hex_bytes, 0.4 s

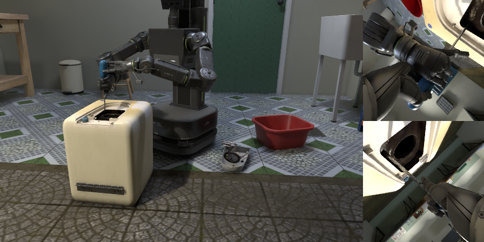R -403 272 1311, -82 6 -56, 57 17 -81, 0, tips 53 82 65, 19 39 47, 4 31 62, -9 29 61, -24 43 68. L -356 204 1327, -83 -1 -56, 55 -21 -81, 25, tips 11 -21 104, 15 -60 106, 2 -58 104, -12 -54 102, -23 -52 92. Base. Camera 779, 0 31 95, 100 0 0

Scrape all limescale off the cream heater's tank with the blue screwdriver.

862817805800800800FFF8008008008008008008008008008008008008008008008687F47FC800800800DFA800800800800800800800800800800800800800800800800800800
